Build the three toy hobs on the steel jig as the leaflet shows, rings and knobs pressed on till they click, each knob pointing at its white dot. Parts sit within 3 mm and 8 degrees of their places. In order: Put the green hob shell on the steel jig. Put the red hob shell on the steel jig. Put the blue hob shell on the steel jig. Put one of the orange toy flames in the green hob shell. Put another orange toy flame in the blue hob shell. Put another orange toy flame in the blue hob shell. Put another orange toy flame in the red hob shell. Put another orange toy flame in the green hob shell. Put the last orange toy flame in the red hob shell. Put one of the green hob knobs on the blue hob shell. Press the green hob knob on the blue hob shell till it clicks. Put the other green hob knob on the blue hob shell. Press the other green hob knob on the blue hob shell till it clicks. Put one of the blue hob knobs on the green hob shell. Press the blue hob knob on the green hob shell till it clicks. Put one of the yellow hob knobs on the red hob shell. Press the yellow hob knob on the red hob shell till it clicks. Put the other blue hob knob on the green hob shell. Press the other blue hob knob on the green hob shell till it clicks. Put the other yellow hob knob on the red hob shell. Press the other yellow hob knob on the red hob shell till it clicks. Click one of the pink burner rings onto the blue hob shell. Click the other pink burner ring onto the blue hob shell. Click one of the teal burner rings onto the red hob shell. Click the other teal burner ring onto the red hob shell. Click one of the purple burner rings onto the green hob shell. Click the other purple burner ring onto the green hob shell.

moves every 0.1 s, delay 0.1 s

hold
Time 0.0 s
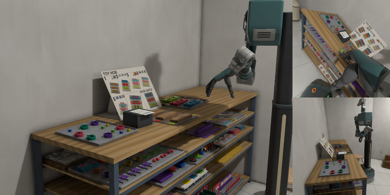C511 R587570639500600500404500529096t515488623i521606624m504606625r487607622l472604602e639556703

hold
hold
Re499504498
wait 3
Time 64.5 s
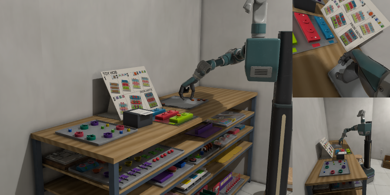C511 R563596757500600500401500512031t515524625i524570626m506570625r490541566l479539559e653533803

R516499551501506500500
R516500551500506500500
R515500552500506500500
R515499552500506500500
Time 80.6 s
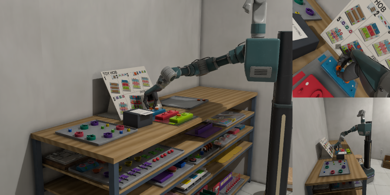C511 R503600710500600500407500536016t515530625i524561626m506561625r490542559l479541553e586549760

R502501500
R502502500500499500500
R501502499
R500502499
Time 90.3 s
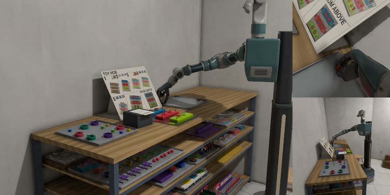C511 R525610794500600500400500507015t515531624i524562625m506561625r490540564l479540558e630542798

R501474497
R505467489500499500500r500500497l500500498
R509468478500497500500e507487505
R514478465500497500500r500501497l500501498e509488505
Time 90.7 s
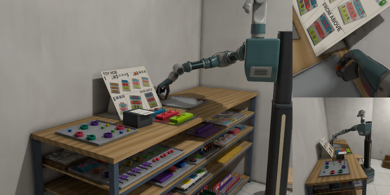C511 R526602792500600500400500507015t515532624i524562626m506562625r490540561l479540555e632539799

R517491454500497500500e508495503
R514499448500496500500
R509500447500496500500r500501499l500501499
R503500446500497499500
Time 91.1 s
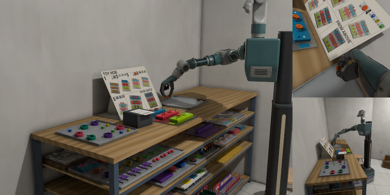C511 R532596775499600501400499502015t515532624i524562626m506562625r490541558l478541553e635536801

R498499446500497499500
R494499446499496500500
R492499446499496500500
R492499446500497500500e468508484
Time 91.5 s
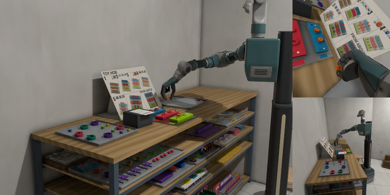C511 R532596752500600500400500497015t515532624i524562626m506562625r490542558l478541553e626541797

R492500447500497500500
R492500447500496500500
R492500447500496500500
R492499446500497500500
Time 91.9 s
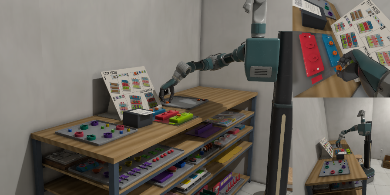C511 R528596729500600500400500492015t515532624i524562626m506562625r490542558l478541553e612545789

R492499447500497501500e467507471
R492501448501497501500e469505471
R493503452500497501500
R495508463500498500500
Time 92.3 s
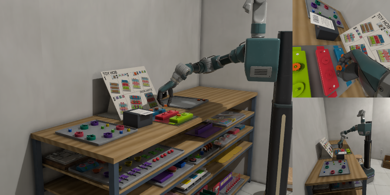C511 R524596707500600500401500487015t515532624i524562626m506562625r490542558l478541553e598548777

R497511477500498500500
R499508489
R501504496t501507499
R501501499
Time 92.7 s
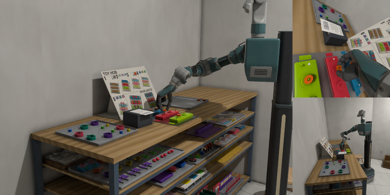C511 R522600696500600500401500484015t515532624i524562626m506562625r490542558l478541553e593551770

hold
hold
R501500499500505500500
R501501499500509500500
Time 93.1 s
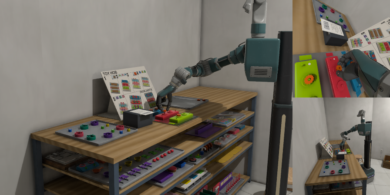C511 R522600696500600500401500484015t515531625i524562626m506562625r490542558l478541553e593552770

R501502498500507500500
R501503498
R501504499
R501504499
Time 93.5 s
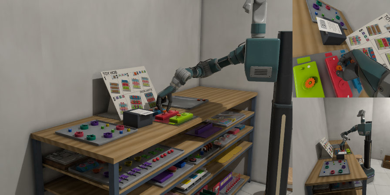C511 R522601696500600500400500493015t515531625i524562626m506562625r490542558l478541553e593553768

R501504499
R501504499
R500503499
hold
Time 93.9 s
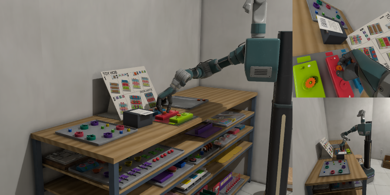C511 R522603696500600500400500493015t515531625i524562626m506562625r490542558l478541553e593554768

hold
hold
Rt500504499i500498499m500498499
Rt500499500i500499500m500499500
R501499499i500501500m500501500
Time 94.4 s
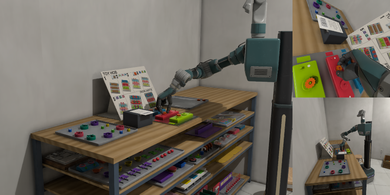C511 R522604696500600500400500493016t515531625i524562625m506562625r490542558l478541553e593554768

Rt500499500i500502500m500502500
Rt500498500i500503500m500503500
Rt500497500i500503500m500503500
Rt500493500i500507500m500507500r500500502l500500502
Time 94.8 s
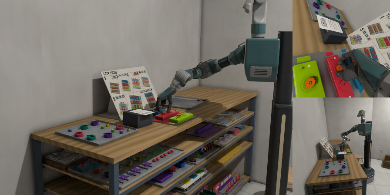C511 R522603696500600500400500493021t514529625i524565626m506564625r490542558l478541553e593554768

Rt501495500i500505500m500505500
Rt501497499r500499506l501498504
Rl500499503
Rr500499505
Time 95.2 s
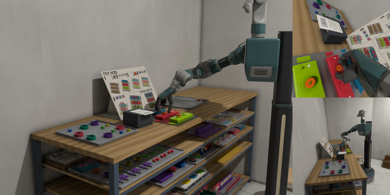C511 R522603696500600500400500493031t515523625i524570626m506569625r490541562l478540556e593554768

Rr500500502l500500502
Rr500500502
Rl501499502
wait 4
R501493499
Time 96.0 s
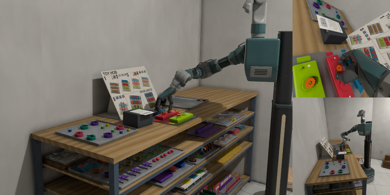C511 R522603696500600500400500493031t515523624i524570626m506569625r490541566l479539559e593554768

R502480500501499500500e496487504
R508477510501498500500
R519486528500497500500
R528495542500496500500
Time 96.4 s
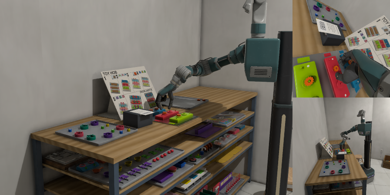C511 R524597698500600500400500492032t515523624i524570626m506570625r490541566l479539559e593550770

R531498546500496500500
R531499545500495500500e544487538
R530501544500495499500
R530500545500496499500
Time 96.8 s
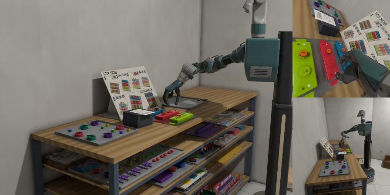C511 R536596717499600500401499486032t515523624i524570626m506570625r490541566l479539559e611547787

R531500545499496499500
R531499545500495500500
R531499545500495500500
R531500545500496499500
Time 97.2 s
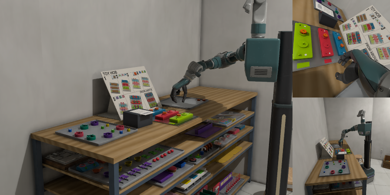C511 R549596737499600500402499479032t515523624i524570626m506570625r490541566l479539559e633540799

R530500545500496499500
R530499545500495500500
R530500545500495500500
R531500545500496500500
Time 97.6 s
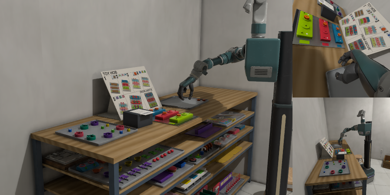C511 R562596757500600500404500472032t515523624i524570626m506570625r490541566l479539559e655531804

R530500545500496500500
R530499545500495500500
R530499545500495499500
R531500545500495499500
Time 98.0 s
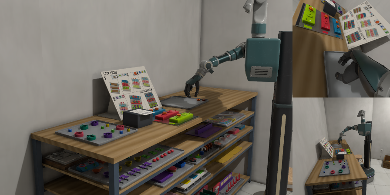C511 R575596777499600500406499466032t515523624i524570626m506570625r490541566l479539559e673522802

R531500544500495500500
R531499544500495500500e521493494
R530499545500495500500e516497494
R528502543500495500500
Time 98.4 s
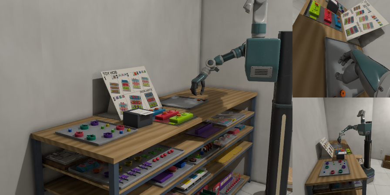C511 R588596797500600500408500460032t515523624i524570626m506570625r490541566l479539559e683516799

R528510539500496500500
R521516530500496500500
R513521518
R505519507
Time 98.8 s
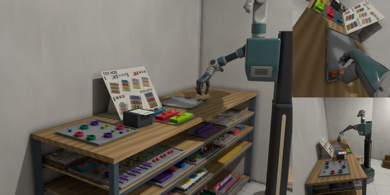C511 R599600814499600499411499454032t515523624i524570626m506570625r490541566l479539559e686516798

R502510501
hold
R501499498
hold
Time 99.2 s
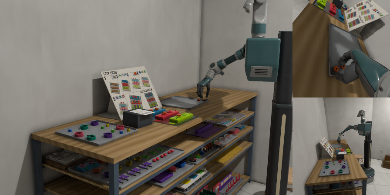C511 R600605816500600500412500453032t515523624i524570626m506570625r490541566l479539559e684517799

hold
R496499496497499505500
R491499493494499511500
R489501492493500514500
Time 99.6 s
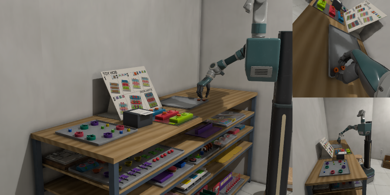C511 R599605815495600497412494453032t515523624i524570626m506570625r490541566l479539559e684517799

R490502493494501513500
R494505495496501508500
R498506497499500503500
R499504498
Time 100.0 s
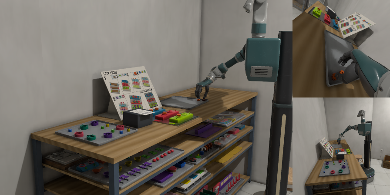C511 R595607812480597489414477454032t515523624i524570626m506570625r490541566l479539559e683518800

R499501497
R496501494
R493501491t500500501
R491501490
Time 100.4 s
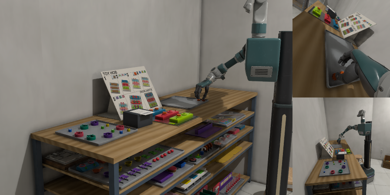C511 R594607811480597490414478454031t515524624i524570626m506570625r490541566l479539559e682519800

R491501490
R494501492
R497500495
R499495497t501501500
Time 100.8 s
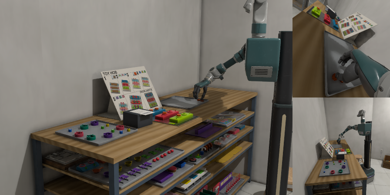C511 R591607809480598490414478454031t514524625i524570626m506570625r490541566l479539559e681519800

R500491498500500499500
R506492502503500495500
R512496505505500490500
R514499506507500487500
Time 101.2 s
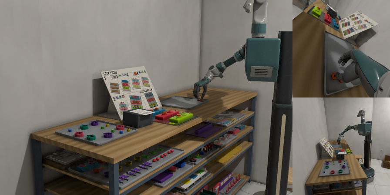C511 R592605809485599493413483454031t515524625i524570626m506570625r490541566l479539559e682518800

R511501505507500487500
R506500503505500492500
hold
R501499499
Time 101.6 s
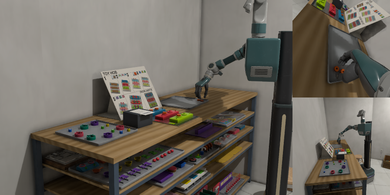C511 R596605812500600500412500453031t515524625i524570626m506570625r490541566l479539559e683517800

hold
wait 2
R499505498500501500500
R498511497
R498512498500501500500
